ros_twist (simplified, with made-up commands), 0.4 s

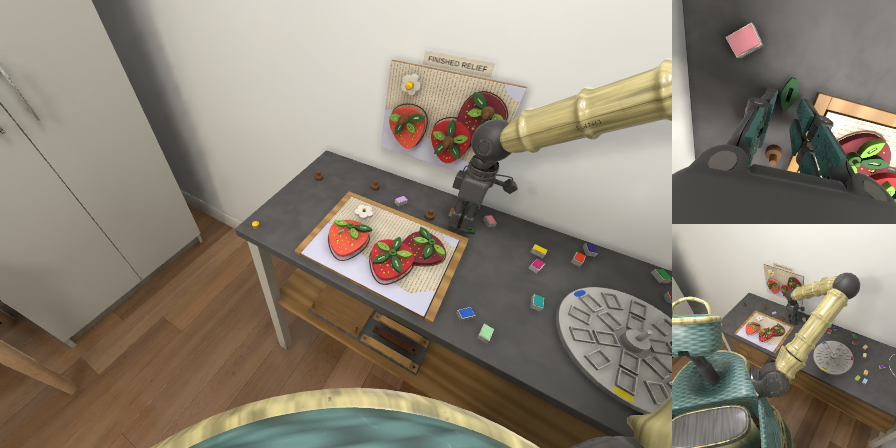R 657 -422 34, -1 0 -100, -75 66 0, 29. Base. Head -8 46. Camera 131 -12 612, 69 -10 -72, -14 -99 0

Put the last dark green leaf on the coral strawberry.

twist: {linear: {x: 0.003, y: 0.002, z: -0.034}, angular: {x: 0.00, y: 0.00, z: 0.00}}
gripper: {position: 0.029}
cmd_vel: {linear: {x: 0.000, y: 0.000}, angular: {z: 0.000}}
head: {pan: 0.00, tilt: 0.00}
